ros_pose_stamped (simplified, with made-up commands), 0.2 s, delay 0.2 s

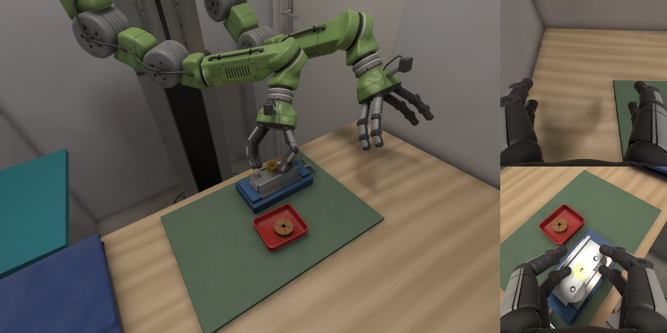R 499 37 92, 41 -49 -77, -77 -64 0, 47, tips 19 -32 147, 18 32 146, -18 32 146, -18 -28 145. L 624 303 148, 71 1 -70, 1 -100 0, 126, tips 18 82 142, 18 -82 142, -18 -82 142, -18 82 142. Base. Camera 887 -194 494, -68 31 -66, 49 87 -9
right_pose: {position: {x: 0.4987, y: 0.0368, z: 0.0924}, orientation: {x: 0.852, y: -0.397, z: 0.308, w: 0.144}}
right_gripper: {position: 0.0475}
right_thumb: {thumb_x: 0.0186, thumb_y: -0.0318, thumb_z: 0.1467}
right_index: {index_x: 0.0184, index_y: 0.0317, index_z: 0.1465}
right_middle: {middle_x: -0.0184, middle_y: 0.0320, middle_z: 0.1465}
right_ring: {ring_x: -0.0184, ring_y: -0.0284, ring_z: 0.1455}
left_pose: {position: {x: 0.6243, y: 0.3034, z: 0.1477}, orientation: {x: -0.923, y: -0.002, z: -0.385, w: 0.002}}
left_gripper: {position: 0.1261}
left_thumb: {thumb_x: 0.0184, thumb_y: 0.0821, thumb_z: 0.1421}
left_index: {index_x: 0.0184, index_y: -0.0821, index_z: 0.1417}
left_middle: {middle_x: -0.0184, middle_y: -0.0821, middle_z: 0.1421}
left_ring: {ring_x: -0.0184, ring_y: 0.0816, ring_z: 0.1419}
base: {forward: 0.0000, left: 0.0000, turn_left: 0.000}

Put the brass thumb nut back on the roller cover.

right_pose: {position: {x: 0.5003, y: 0.0371, z: 0.0946}, orientation: {x: 0.852, y: -0.397, z: 0.309, w: 0.143}}
right_gripper: {position: 0.0474}
right_thumb: {thumb_x: 0.0186, thumb_y: -0.0315, thumb_z: 0.1469}
right_index: {index_x: 0.0184, index_y: 0.0315, index_z: 0.1463}
right_middle: {middle_x: -0.0184, middle_y: 0.0320, middle_z: 0.1464}
right_ring: {ring_x: -0.0184, ring_y: -0.0420, ring_z: 0.1475}
left_pose: {position: {x: 0.6246, y: 0.3035, z: 0.1474}, orientation: {x: -0.923, y: -0.002, z: -0.385, w: 0.003}}
left_thumb: {thumb_x: 0.0184, thumb_y: 0.0823, thumb_z: 0.1416}
left_index: {index_x: 0.0184, index_y: -0.0821, index_z: 0.1416}
left_middle: {middle_x: -0.0184, middle_y: -0.0812, middle_z: 0.1425}
left_ring: {ring_x: -0.0184, ring_y: 0.0813, ring_z: 0.1424}
base: {forward: 0.0002, left: 0.0002, turn_left: 0.000}
